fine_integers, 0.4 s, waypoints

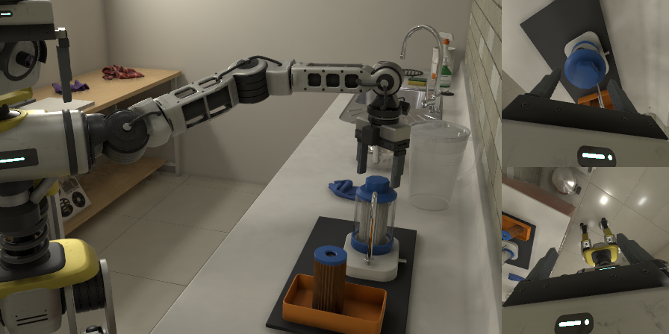R 337 53 477, 0 0 -100, 0 -100 0, 110. L 180 734 211, 0 0 -100, 97 23 0, 87. Base. Camera 1099 90 647, -87 33 -36, 36 93 0
33714,5343,47738,-31415,-3,-8,11000,17997,73379,21101,-19497,-24615,60,8689,0,0,0

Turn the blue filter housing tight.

33711,5316,47723,-31412,2,-6,11000,16996,69610,27939,-19480,-24619,67,10549,-1,0,0
